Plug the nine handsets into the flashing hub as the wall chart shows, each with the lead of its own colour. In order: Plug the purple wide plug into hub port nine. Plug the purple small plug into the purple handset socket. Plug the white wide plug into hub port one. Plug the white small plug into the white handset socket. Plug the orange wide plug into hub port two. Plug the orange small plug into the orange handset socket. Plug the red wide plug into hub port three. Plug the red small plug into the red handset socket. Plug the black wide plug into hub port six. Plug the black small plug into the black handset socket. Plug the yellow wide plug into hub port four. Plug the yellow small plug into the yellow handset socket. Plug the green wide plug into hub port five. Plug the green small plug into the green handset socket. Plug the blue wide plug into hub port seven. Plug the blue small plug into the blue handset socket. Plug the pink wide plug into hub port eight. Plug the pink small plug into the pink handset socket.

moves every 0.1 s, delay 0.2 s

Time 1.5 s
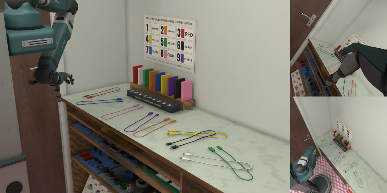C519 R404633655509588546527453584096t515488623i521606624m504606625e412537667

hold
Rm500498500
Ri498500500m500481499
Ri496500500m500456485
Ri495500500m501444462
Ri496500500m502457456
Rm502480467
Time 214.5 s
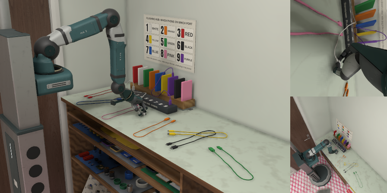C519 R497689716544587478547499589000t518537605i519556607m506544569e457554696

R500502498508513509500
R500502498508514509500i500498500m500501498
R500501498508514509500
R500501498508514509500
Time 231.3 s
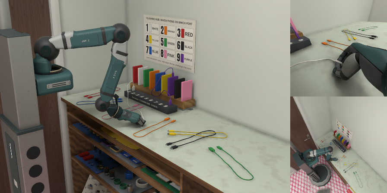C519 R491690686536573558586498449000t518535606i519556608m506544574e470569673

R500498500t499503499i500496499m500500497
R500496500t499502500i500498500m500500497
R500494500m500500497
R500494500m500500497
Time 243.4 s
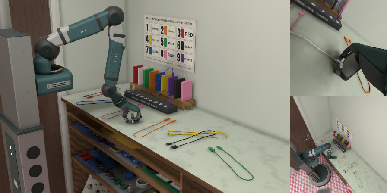C519 R483689686502600506598497519000t518537606i519555608m507544565e463550676

R510475507497495499500
R515470509497494499500
R520473511497495499500i500495497
R528480511t500506497m500501499
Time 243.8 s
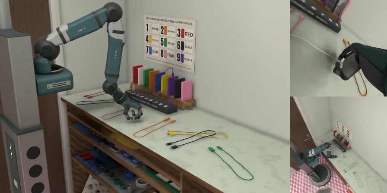C519 R485684687503600504597496523000t518537606i519555608m507544564e461544676

R535488511499499500500
R539493511
R540496511
R540497510
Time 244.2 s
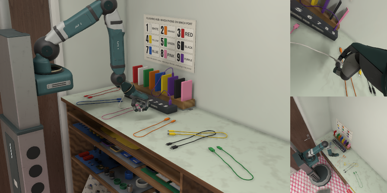C519 R496675692503600501596496527000t517537606i519555608m507545563e456536676

R540497510
R540497510
R539497510
R537499510
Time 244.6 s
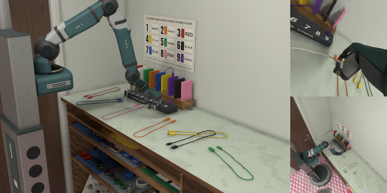C519 R514673696503600501596497527000t517537606i519555608m507545563e457538677

R535502509501501500500
R531505508501502500500
R526507508502502500500
R522509507502502500500t502505498
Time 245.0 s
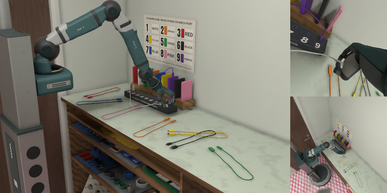C519 R530673701503600501596497527000t517537606i519555608m507545563e461544677

R520511507502503501500
R519512506502503501500
R517511506502502500500
R510506503501501500500
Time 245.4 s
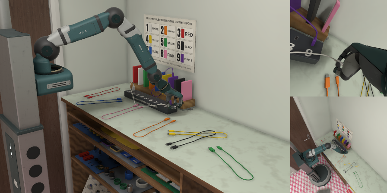C519 R540677704501600504597498523000t517537606i519555608m507545563e464553678

hold
R500500500
R500500500
R501500499t501506497i501494497
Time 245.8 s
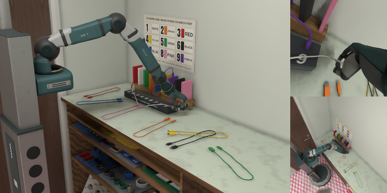C519 R544680706501600505598498521000t518537606i519555608m507545563e466558679

R506498494497497499500t502508496i502493496
R511496488494494498500
R514495485492492497500
R514496485492492497500i500492495
